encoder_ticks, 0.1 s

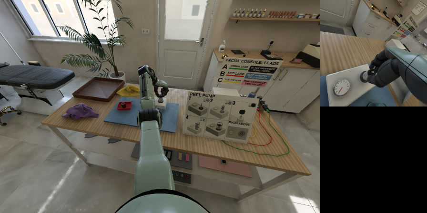R joints -10 67 42 -34 -93 62, 874 33 142, 0 0 -100, 52 -86 0, 22, tips 20 35 149, 31 76 150, 8 76 149, -13 52 68. Torso joints 553. Camera 115 5 691, 75 3 -66, 4 -100 0
1932,2813,2523,1657,988,2757,22,20,35,149,31,76,150,8,76,149,-13,52,68,553

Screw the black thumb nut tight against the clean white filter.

1936,2796,2559,1669,993,2714,22,20,35,148,31,77,150,8,76,149,-13,52,68,553
